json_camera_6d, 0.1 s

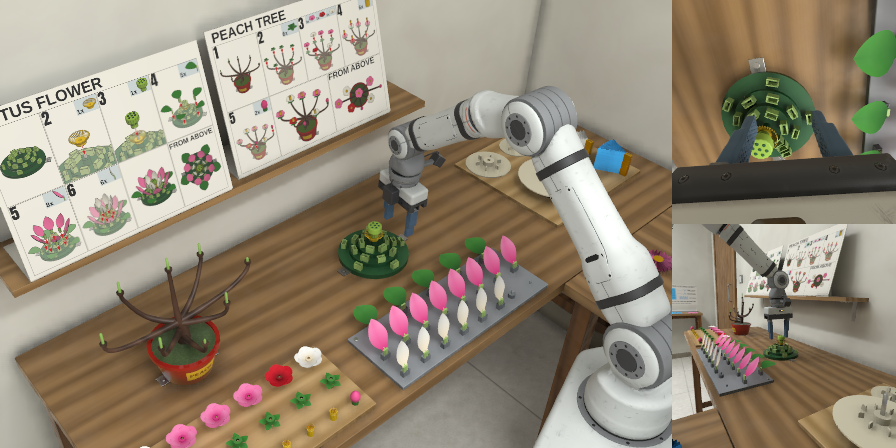R 141 -4 1743, -4 75 66, 59 55 -59, 60. Camera 1188, 1 -78 -63
{"arm": {"position": [0.141, -0.004, 1.743], "rotation": [0.805, -0.364, 0.469, 0.592, 0.547, -0.592], "gripper": 0.060}}

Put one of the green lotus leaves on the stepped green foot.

{"arm": {"position": [0.192, 0.000, 1.743], "rotation": [0.464, -0.576, 0.673, 0.884, 0.353, -0.307], "gripper": 0.060}}
